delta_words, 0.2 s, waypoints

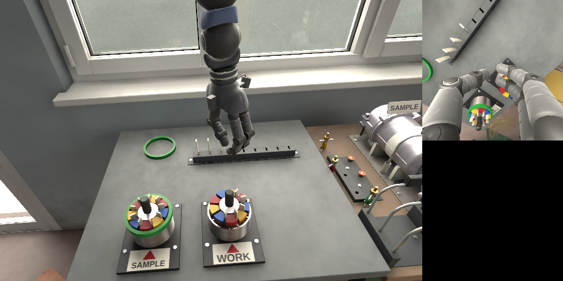R 32 416 498, 7 100 -3, 67 -7 -74, 14, tips 0 -19 177, 15 17 178, -15 17 178. Base. Camera 593, -2 63 77, 100 4 0

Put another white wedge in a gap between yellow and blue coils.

R right 10 down 1 away 59 tipaway 1 ccw 4 close 1t500500500i500500500m500500500 B500500500
